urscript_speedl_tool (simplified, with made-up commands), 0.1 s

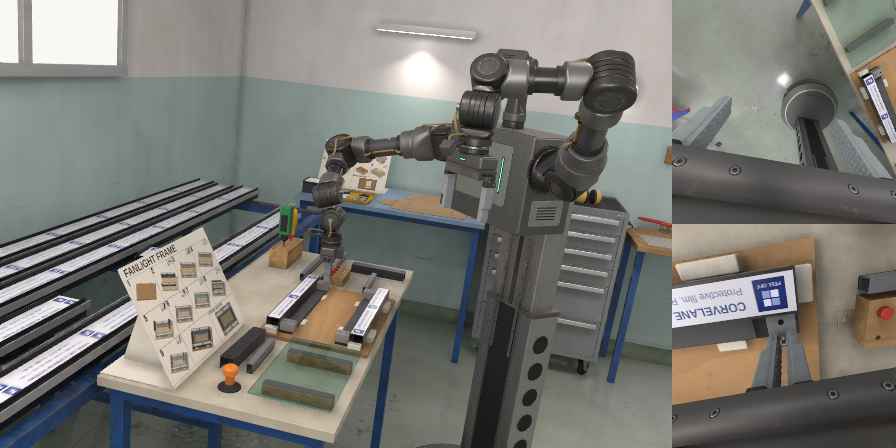R 46 716 2027, 0 100 0, 17 0 98, 8. L 301 283 1321, 0 100 0, -46 0 89, 110. Base. Camera 1593, 3 25 97, 99 -11 0

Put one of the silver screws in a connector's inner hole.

right: speedl(in_tool([0.000, 0.000, 0.000, 0.00, 0.00, -0.04]), a=5)
right: rq_move(214)
left: speedl(in_tool([0.000, 0.000, 0.000, 0.00, 0.00, 0.00]), a=5)
left: rq_move(0)
set_base([0.000, 0.000, 0.00])
